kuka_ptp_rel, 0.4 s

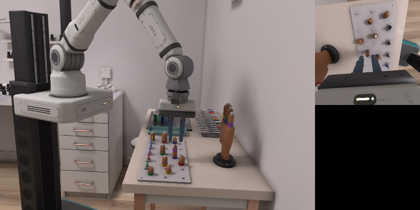R joints 12 43 100 0 38 56, 601 -117 73, 0 1 -100, -93 -36 0, 23. Torso joints 533. Base. Camera 872 -884 361, -39 89 -22, 91 41 3

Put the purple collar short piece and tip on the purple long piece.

PTP_REL {A1 -0.36, A2 1.46, A3 -0.05, A4 0.03, A5 -1.43, A6 0.33}
